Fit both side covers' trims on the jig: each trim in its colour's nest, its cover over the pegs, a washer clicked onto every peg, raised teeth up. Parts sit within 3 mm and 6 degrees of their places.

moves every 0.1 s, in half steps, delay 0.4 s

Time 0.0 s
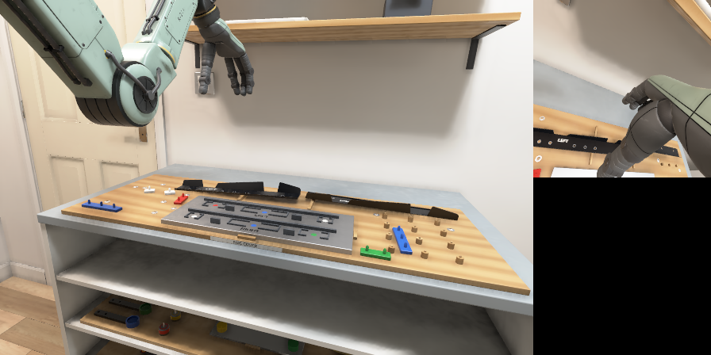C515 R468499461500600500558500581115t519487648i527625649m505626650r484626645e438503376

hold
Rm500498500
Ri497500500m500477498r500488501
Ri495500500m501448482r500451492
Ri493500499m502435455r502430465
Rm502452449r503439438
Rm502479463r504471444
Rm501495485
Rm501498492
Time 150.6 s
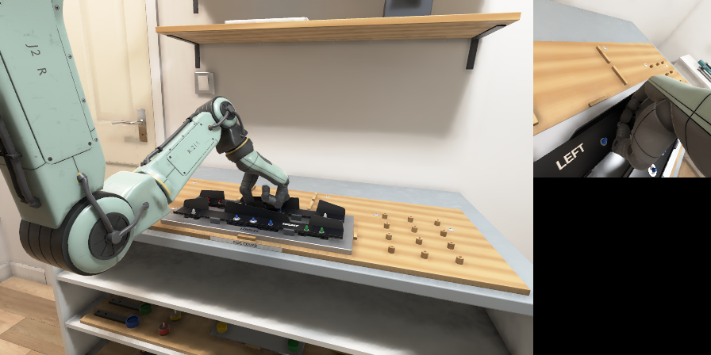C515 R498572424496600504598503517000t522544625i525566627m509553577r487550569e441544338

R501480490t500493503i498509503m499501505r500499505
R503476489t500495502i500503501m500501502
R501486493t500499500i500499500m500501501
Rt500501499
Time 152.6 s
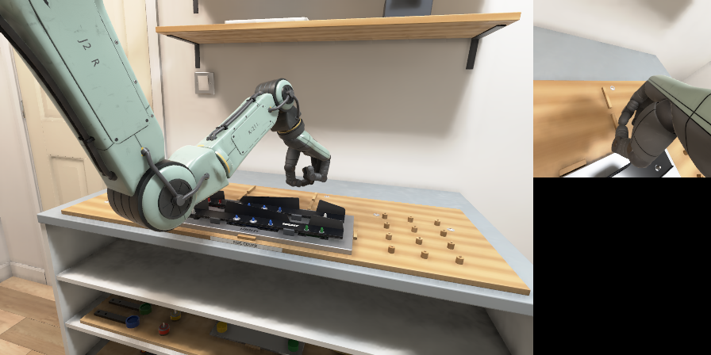C515 R527561445493600505585503553000t522545629i525563631m508553589r487548579e461535358

R552534540506482499500m500500498r500500498
R533534527504488500500
R519526515504492498500m500500498r500500498
hold
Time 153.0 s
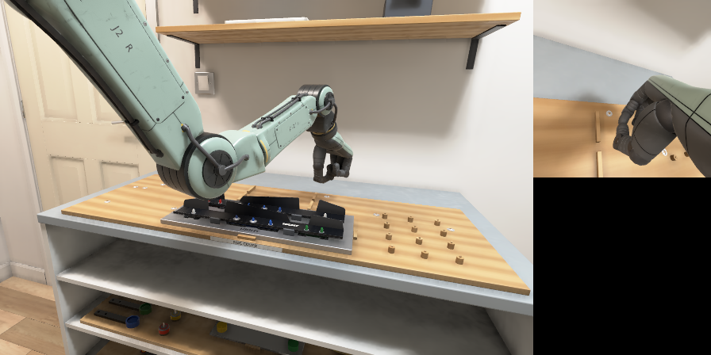C515 R544563458492599506571502570000t522548629i525563632m508553589r487548579e474526367

R501504502502500499500
Rm500500499
hold
Rt500501499i500500499
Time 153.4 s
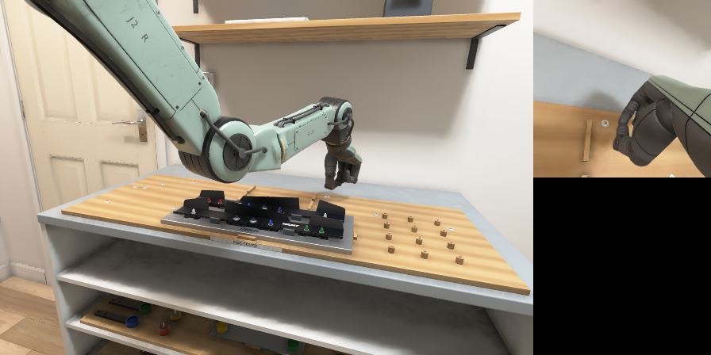C515 R549569462491599507566500575000t522547629i525562631m508553587r487548577e479523370

Rt500496500i499505500m500500501r500500501
Rt500490501i498512499m500500502r500500502
Rt500488501i498514500m500500503r500500503
Rt501491500
Rt500496499
Rm500500501
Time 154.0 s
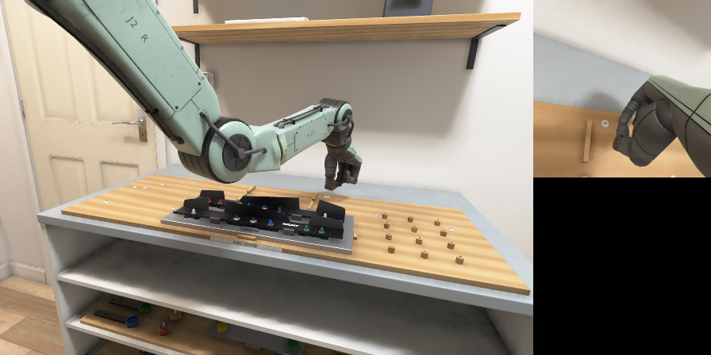C515 R549569462492599508567500575000t522543629i525567631m508553587r487548578e478523370

hold
hold
hold
R497504504
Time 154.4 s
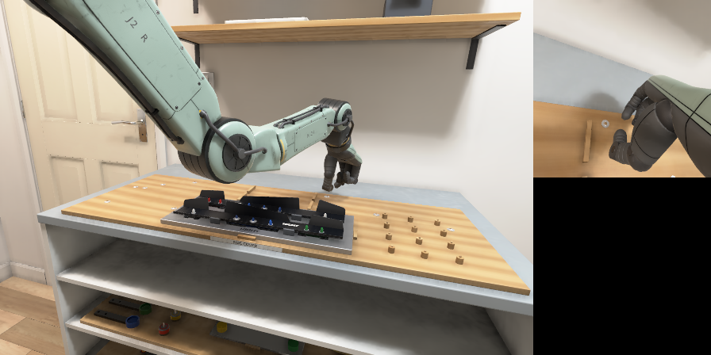C515 R549569462492599508567500575011t522535629i523578631m508553590r487548580e478523370

R490514515
R486524524
R486530524
R489528517500502500500
R493526508
R498520501
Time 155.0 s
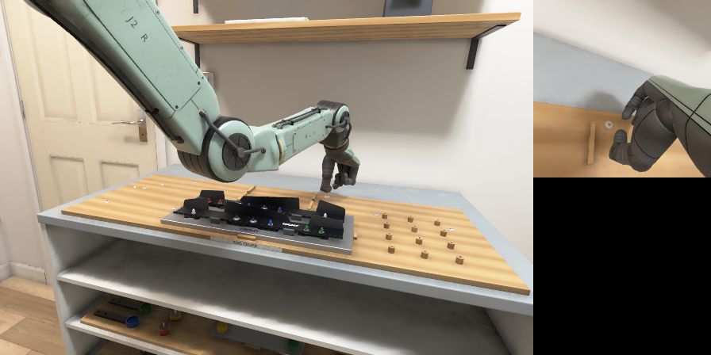C515 R547572465492599508567500575012t522535629i523578631m508553590r487548580e478522371

hold
Ri500501500
hold
hold
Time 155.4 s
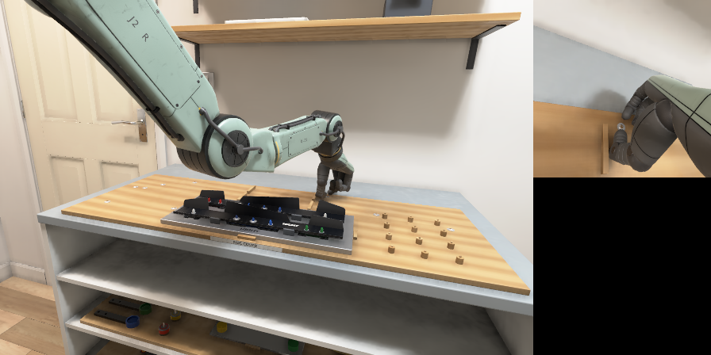C515 R546577467492599508567500574011t522535628i523577630m508553590r487548580e477522372

Rt500502501i500498501
R500504500498500501500t500504501i500496501
Ri500495500
Rt500504500i500495500
Ri501495500
Ri501495500
